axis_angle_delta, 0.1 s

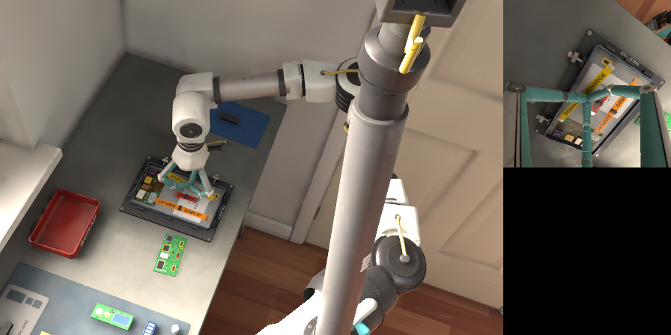R 562 -119 782, -3 -1 -100, -56 83 1, 0, tips 0 -6 167, 5 3 168, -5 2 168. Camera -29 344 2037, 37 -42 -83, -62 -77 11

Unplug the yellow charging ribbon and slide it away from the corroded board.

position: 0.0 0.0 0.8; rotation: 0.22 -0.98 0.00 0.7; gripper: 1.1; thumb: 0.0 -1.2 0.0; index: 1.0 0.6 -0.1; middle: -0.9 0.6 -0.1
